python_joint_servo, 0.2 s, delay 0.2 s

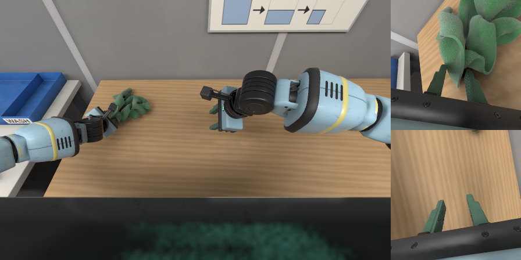R joints 80 35 -83 113 56 -67 -14, 467 -57 1003, 40 34 -85, 91 -1 42, 41. L joints 68 43 -97 69 3 -34 37, 634 378 831, 80 14 -58, -41 -57 -71, 35. Torso joints 516. Base. Head 0 52. Camera 89 0 1433, 62 0 -79, 0 -100 0
right.servo_j([1.397, 0.616, -1.442, 1.969, 0.978, -1.173, -0.245])
right.gripper.move(0.041)
left.servo_j([1.192, 0.743, -1.699, 1.201, 0.055, -0.596, 0.654])
left.gripper.move(0.035)
torso.move(0.516)
base.move(0.000, 0.000, 0.000)
head.move(0.000, 0.908)

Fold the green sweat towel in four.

left.servo_j([1.189, 0.745, -1.696, 1.174, 0.055, -0.567, 0.651])
left.gripper.move(0.030)
